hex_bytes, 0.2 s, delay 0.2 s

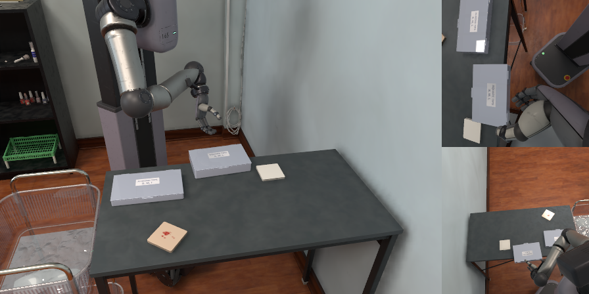R -18 574 1033, 69 34 -64, -42 91 4, 51, tips 13 8 105, 18 71 105, 4 71 105, -11 72 102. Camera 676, 0 54 84, 100 -1 0

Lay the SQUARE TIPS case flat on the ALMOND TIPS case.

80684D7FE79293592E5CA800800800800800800800800800800800800
